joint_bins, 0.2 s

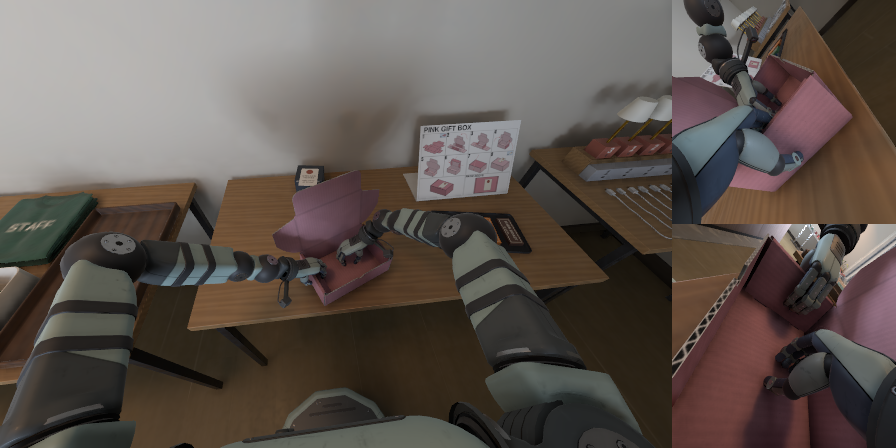R joints 86 15 34 52 -5 -48 -100, 551 -105 815, -7 2 -100, -2 100 2, 24, tips 14 21 104, 18 58 105, 3 58 105, -11 58 102. L joints 93 23 40 94 -4 3 -88, 488 17 837, 7 -13 -99, -40 90 -15, 29, tips 13 -22 104, 18 -63 105, 4 -65 105, -10 -66 102. Torso joints 789. Base. Camera 131 -9 1519, 64 -7 -76, -11 -99 0

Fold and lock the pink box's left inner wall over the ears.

128 128 128 128 128 128 128 86 128 128 129 128 128 128 128 127 128 128 128 128 130 127 128 129 131 129 130 28 128 125 127 128 131 127 128 130 128 128 129 128 128 128 128 128
